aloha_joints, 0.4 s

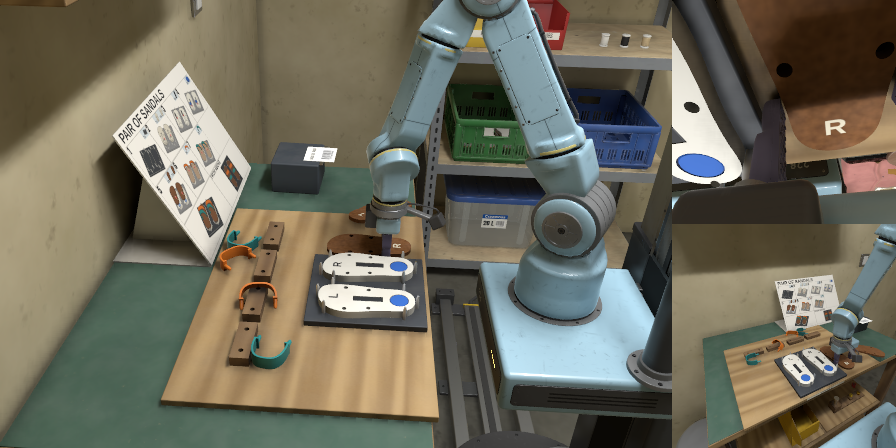R joints 32 24 23 141 -36 21 14, 372 -65 27, 1 0 -100, 0 -100 0, 67. Torso joints 509. Camera 412 987 718, 5 -86 -52, -100 -6 2
[0.550, 0.424, 0.407, 2.466, -0.629, 0.369, 0.247, 0.93, 0.509]

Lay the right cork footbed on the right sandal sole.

[0.550, 0.424, 0.407, 2.466, -0.628, 0.369, 0.247, 0.68, 0.509]
